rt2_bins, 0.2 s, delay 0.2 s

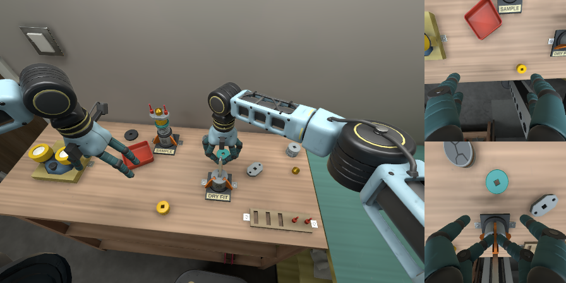R 482 39 937, -14 -1 -99, 5 -100 0, 81, tips 18 -49 131, 19 48 131, -19 8 128, -19 -8 128. L 340 311 1059, 0 0 -100, 0 -100 0, 112, tips 19 66 131, 19 -66 131, -19 -66 131, -19 66 131. Base. Camera 127 14 1481, 60 9 -79, 15 -99 0

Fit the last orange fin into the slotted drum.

0 128 128 128 128 128 128 70 128 128 128 128 128 128 128 128 128 128 128 128 128 128 128 128 128 128 0 128 128 128 128 128 128 128 128 128 128 128 128 128 128 128
